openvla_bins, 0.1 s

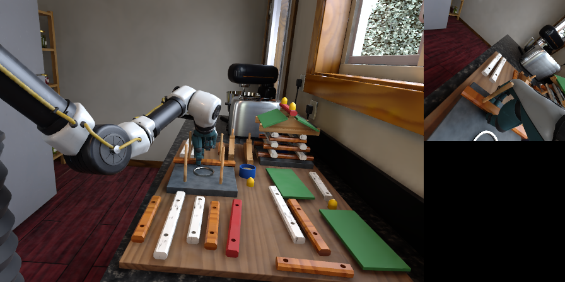R -43 60 911, -5 95 31, -2 -32 95, 20, tips 15 28 124, 23 63 125, 6 63 126, -10 43 56, -21 38 54. Base. Camera 366, 6 -96 -28

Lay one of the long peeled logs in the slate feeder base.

128 128 128 128 128 128 68 128 126 128 128 130 128 128 130 128 128 128 128 128 128 128 128 128 128
